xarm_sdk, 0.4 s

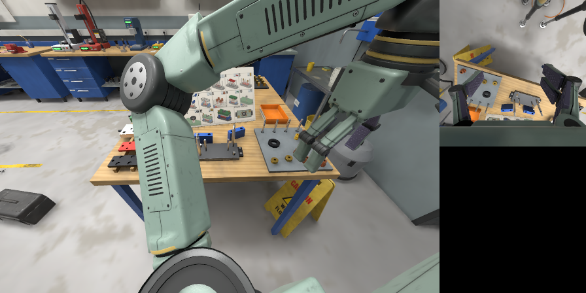R 347 -283 302, 0 0 -100, -3 100 0, 106. Base. Camera 234 -28 494, 69 -24 -68, -33 -94 0
arm.set_servo_cartesian([347.2, -283.3, 302.0, 180.0, 0.1, -178.2])
arm.set_gripper_position(751)
base.move(0.0, 0.0, 0.0)

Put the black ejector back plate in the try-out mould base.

arm.set_servo_cartesian([407.4, -210.3, 271.7, 180.2, 0.1, -167.9])
arm.set_gripper_position(537)
